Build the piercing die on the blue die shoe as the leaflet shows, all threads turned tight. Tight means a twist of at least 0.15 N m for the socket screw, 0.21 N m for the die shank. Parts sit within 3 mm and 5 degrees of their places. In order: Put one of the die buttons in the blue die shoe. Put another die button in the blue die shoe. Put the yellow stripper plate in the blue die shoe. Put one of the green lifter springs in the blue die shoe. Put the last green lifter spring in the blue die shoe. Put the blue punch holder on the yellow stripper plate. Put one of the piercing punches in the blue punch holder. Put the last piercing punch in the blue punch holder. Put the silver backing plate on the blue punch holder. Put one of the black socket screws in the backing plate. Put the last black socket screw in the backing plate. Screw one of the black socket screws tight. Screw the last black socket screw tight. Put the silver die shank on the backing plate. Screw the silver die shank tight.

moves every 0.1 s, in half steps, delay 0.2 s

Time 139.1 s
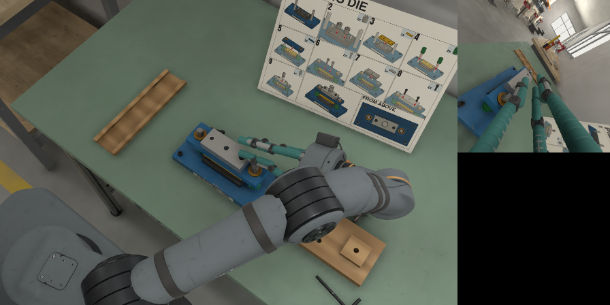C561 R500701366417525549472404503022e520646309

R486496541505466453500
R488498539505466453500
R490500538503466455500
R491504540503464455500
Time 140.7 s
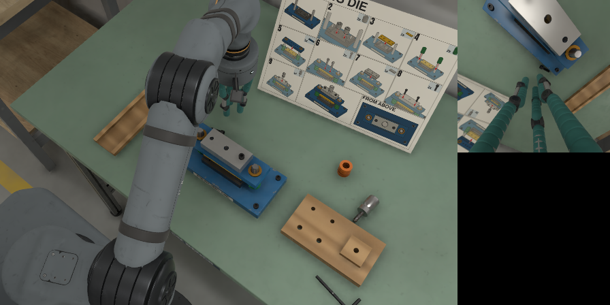C561 R492718401497600499432497426022e479627347

R500520500
hold
R502500499
hold
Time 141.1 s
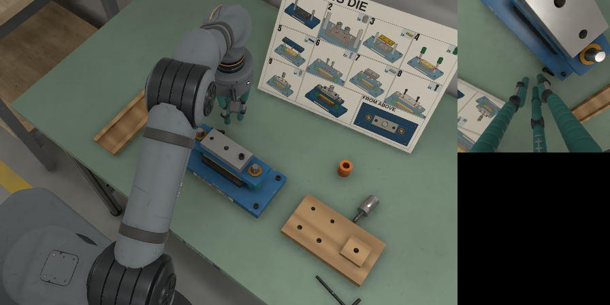C561 R492727402500600500434500425022e477631349

hold
hold
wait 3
R499514491499500498500
R499524481
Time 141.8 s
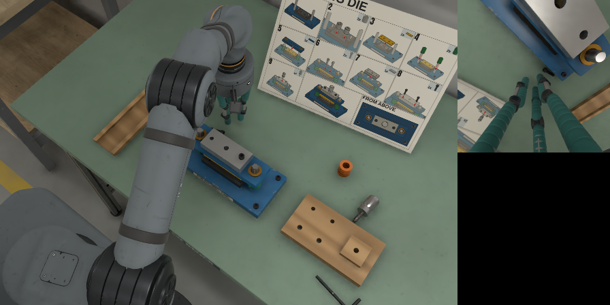C561 R492727402500600500434500425022e477631349

R501526483
R501522490
R499522496
R499522498
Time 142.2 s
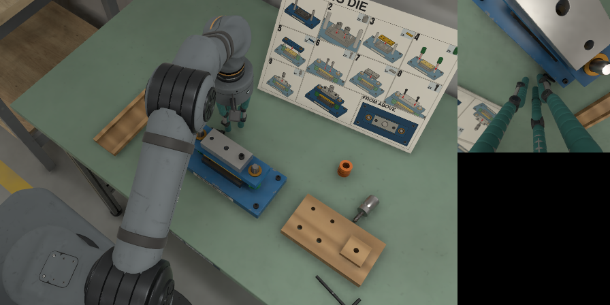C561 R492731399500600500434500425022e477633347

R498522501
R498522504
R494514509
R493504514
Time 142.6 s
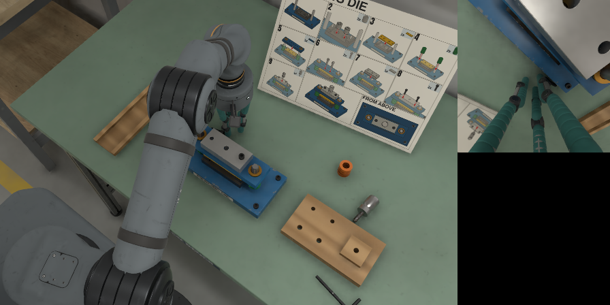C561 R492736399500600500434500425022e477635348

R492500517
R493500519e498514511
R494500521e498516511
R494500521
